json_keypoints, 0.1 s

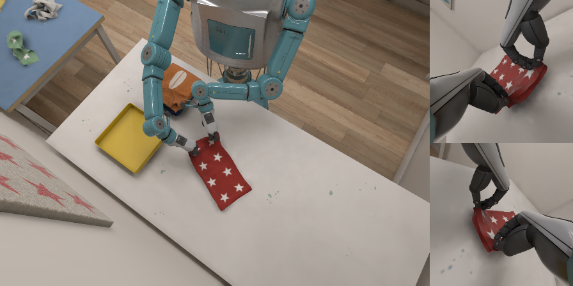R 601 -33 60, 1 8 -100, 8 99 8, 0, tips 17 43 122, 22 57 125, 4 54 124. L 512 31 59, 11 9 -99, -74 -66 -14, 0, tips 16 -43 123, 20 -57 126, 5 -55 124. Base. Camera 919 236 1196, -31 -15 -94, -32 95 -5
{"right": {"points": [600.4, -42.1, 179.5, 600.6, -42.5, 59.1, 602.1, -22.7, 60.7], "thumb": [16.8, 42.9, 122.3], "index": [22.0, 56.6, 125.2], "middle": [4.1, 54.0, 124.1]}, "left": {"points": [499.4, 19.8, 178.1, 504.8, 24.1, 57.9, 519.6, 37.3, 60.7], "thumb": [15.8, -42.6, 122.5], "index": [20.2, -57.2, 125.5], "middle": [4.6, -55.0, 124.3]}, "base": [0.0, 0.0, 0.000]}

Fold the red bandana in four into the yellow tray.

{"right": {"points": [600.5, -42.2, 180.5, 600.6, -42.5, 60.1, 602.1, -22.7, 61.7], "thumb": [17.7, 56.9, 116.3], "index": [20.4, 42.9, 119.4], "middle": [4.4, 49.8, 122.0]}, "left": {"points": [499.5, 20.2, 178.6, 504.8, 24.7, 58.4, 519.6, 37.8, 61.2], "thumb": [17.8, -57.5, 116.3], "index": [19.8, -43.5, 120.2], "middle": [4.7, -50.3, 122.1]}}
